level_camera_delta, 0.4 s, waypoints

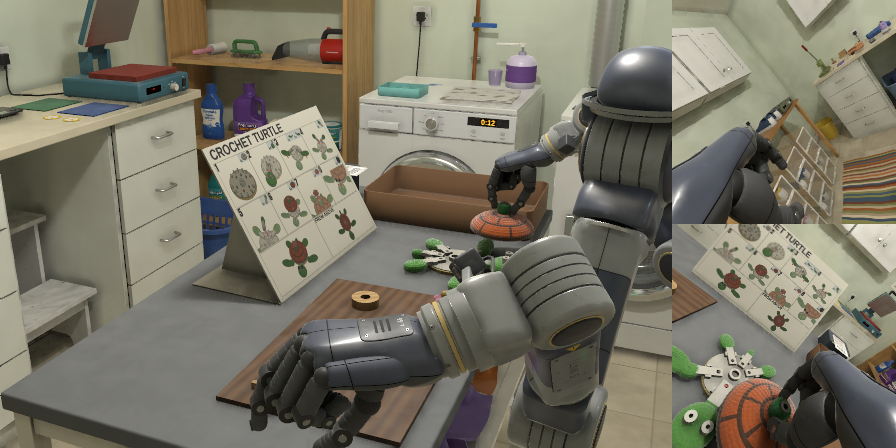R 330 481 1410, -17 98 5, -90 -17 39, 12, tips 15 28 124, 15 64 125, 6 45 62, -10 43 56, -22 42 51. L -35 372 523, -49 87 -4, 87 50 6, 27, tips 15 -18 124, 15 -76 125, 7 -44 74, -10 -40 66, -21 -39 60. Base. Camera 597, 0 35 94, 100 0 0

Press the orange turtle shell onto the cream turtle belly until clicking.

R474501492500500500488t501511497i501490497m500499501r500500500l500500500 L500500500500500500501t500500500i500501500m500500500r500500500l499500500 B500500500
